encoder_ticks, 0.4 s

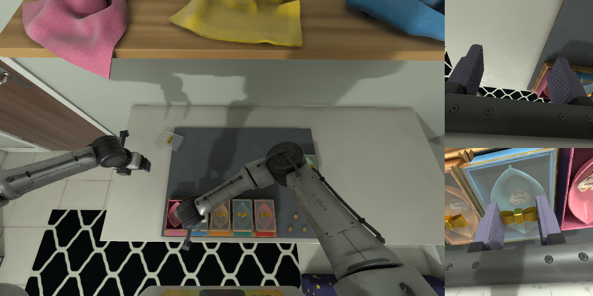R joints 59 -4 -118 102 53 -75 -61, 220 99 75, -1 0 -100, 1 100 0, 41. L joints 63 66 -96 116 65 -69 55, 392 335 167, 0 0 -100, -1 -100 0, 81. Torso joints 500. Base. Head 0 69. Camera 216 0 823, 36 0 -93, 0 -100 0
2716,2007,700,3211,2652,1200,1359,41,2765,2798,959,3368,2792,1268,2673,81,500,0,0,2048,2049,2830

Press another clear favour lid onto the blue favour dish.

2712,2007,696,3199,2648,1207,1354,54,2764,2798,959,3367,2792,1268,2673,81,500,0,0,2048,2050,2830
